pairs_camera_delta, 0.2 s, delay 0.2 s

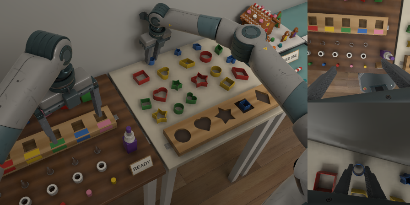R -12 -200 1228, -14 49 86, 81 -44 38, 33. L -212 60 736, -2 63 77, 76 -50 42, 128. Base. Camera 865, 2 -63 -78

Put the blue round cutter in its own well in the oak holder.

R: position x=+22 y=+30 z=-82 rotation rx=+0.1 ry=+1.9 rz=+2.4 grip=-3 | L: position x=+0 y=+0 z=-1 rotation rx=+0.1 ry=+0.0 rz=+0.0 | base forward=+0 left=+0 turn_left=+0.0
